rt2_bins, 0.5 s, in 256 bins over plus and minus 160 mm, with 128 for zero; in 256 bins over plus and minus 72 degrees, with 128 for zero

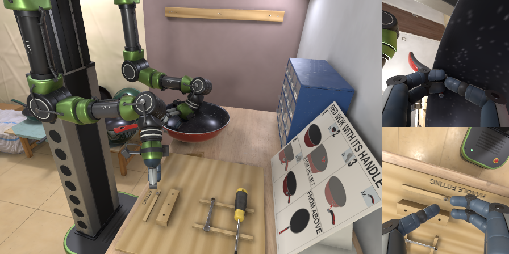R 421 -266 933, 3 -5 -100, -45 89 -6, 16, tips 0 -17 129, 12 16 131, -12 16 130. L 304 37 947, -57 -72 -40, 12 41 -91, 0, tips 0 8 127, 12 -9 130, -12 -7 129. Base. Camera 699 -742 1439, -29 82 -49, 94 34 2

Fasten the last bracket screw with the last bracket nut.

0 128 128 111 128 128 115 223 128 128 128 128 128 128 128 128 128 128 128 128 128 128 128 255 128 126 127 128 129 128 128 130 127 128 128 128
